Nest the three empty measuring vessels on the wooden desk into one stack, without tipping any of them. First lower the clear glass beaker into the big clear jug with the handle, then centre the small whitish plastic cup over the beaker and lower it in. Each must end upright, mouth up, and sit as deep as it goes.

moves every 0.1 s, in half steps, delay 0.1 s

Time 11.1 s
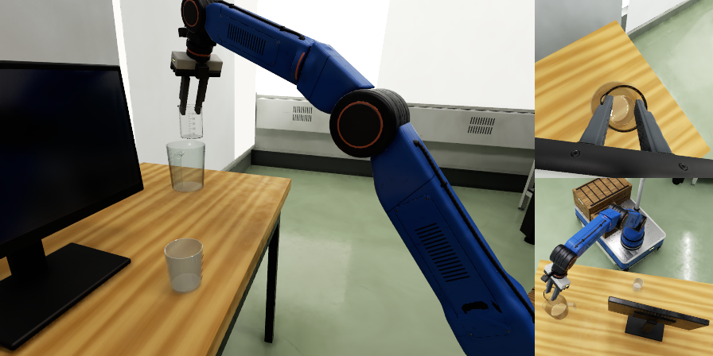C520 R436533483474590536581500558037

R479560502
R492574501
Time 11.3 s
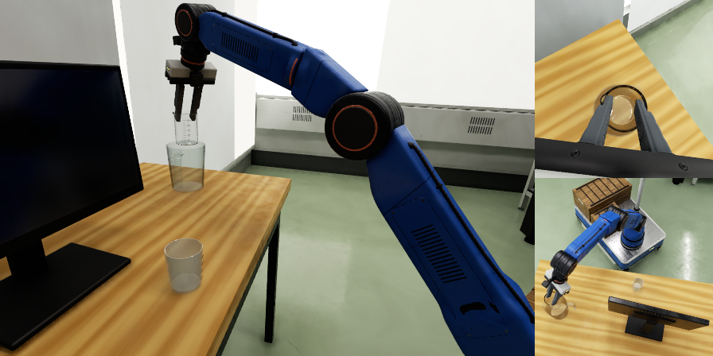C520 R433540483475590536581500558037

R500576500
R503578500
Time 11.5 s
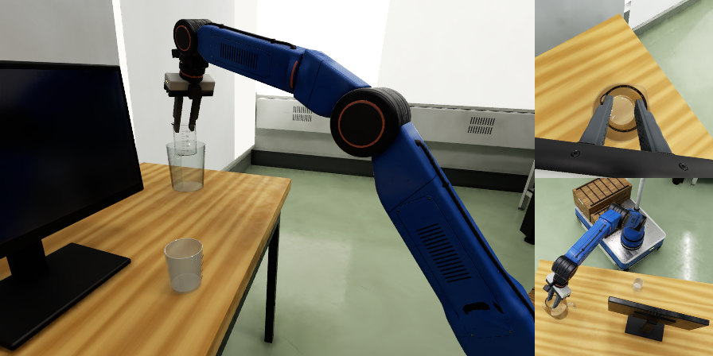C520 R432549483474590536581500558037

R504576498
R504572498
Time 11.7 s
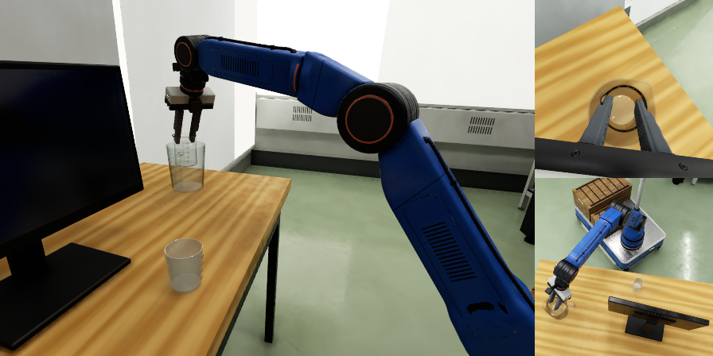C520 R432557483474590536581500558037

R504562498
R504550498
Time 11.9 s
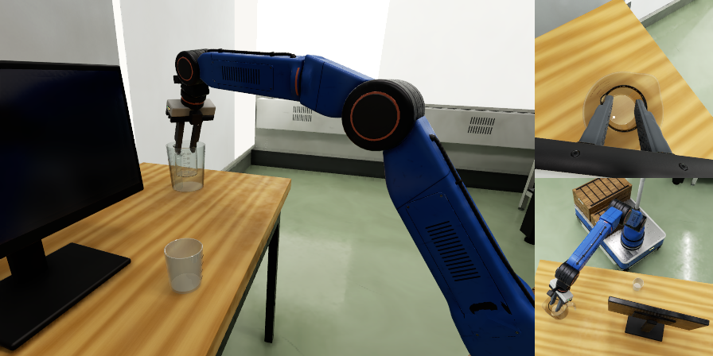C520 R432563483474590536581500558037

R504534498
R503524500
